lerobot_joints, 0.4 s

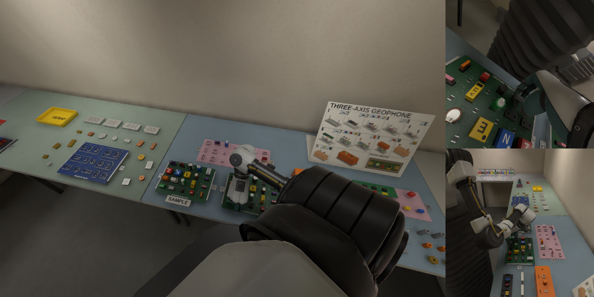R joints -16 35 114 71 -108 -107, 197 -283 31, -2 4 -100, -61 80 4, 7, tips 14 35 123, 23 58 125, 2 57 125, -10 43 56, -22 42 51. Torso joints 445. Base. Head -41 52. Camera 44 -52 738, 47 -41 -78, -66 -75 0
{"j1.pos": -15.8, "j2.pos": 34.6, "j3.pos": 113.8, "j4.pos": 70.8, "j5.pos": -107.9, "j6.pos": -106.6, "grip.pos": 8, "thumb_x.pos": 14.4, "thumb_y.pos": 35.1, "thumb_z.pos": 123.3, "index_x.pos": 22.5, "index_y.pos": 57.9, "index_z.pos": 124.9, "middle_x.pos": 2.2, "middle_y.pos": 56.9, "middle_z.pos": 124.7, "ring_x.pos": -10.0, "ring_y.pos": 43.3, "ring_z.pos": 56.1, "little_x.pos": -21.8, "little_y.pos": 42.1, "little_z.pos": 50.7, "t1.pos": 444.9, "forward.pos": 0.0, "left.pos": 0.0, "turn_left.pos": 0.0, "pan.pos": -41.3, "tilt.pos": 51.5}

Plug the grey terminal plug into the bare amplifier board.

{"j1.pos": -16.1, "j2.pos": 35.1, "j3.pos": 114.1, "j4.pos": 71.3, "j5.pos": -107.3, "j6.pos": -106.0, "grip.pos": 0, "thumb_x.pos": 15.4, "thumb_y.pos": 44.1, "thumb_z.pos": 120.4, "index_x.pos": 22.7, "index_y.pos": 53.0, "index_z.pos": 123.0, "middle_x.pos": 3.1, "middle_y.pos": 52.0, "middle_z.pos": 122.9, "ring_x.pos": -10.8, "ring_y.pos": 43.4, "ring_z.pos": 56.6, "little_x.pos": -21.4, "little_y.pos": 42.2, "little_z.pos": 50.6, "t1.pos": 444.3, "forward.pos": -0.1, "left.pos": 0.0, "turn_left.pos": 0.0, "pan.pos": -41.2, "tilt.pos": 51.5}
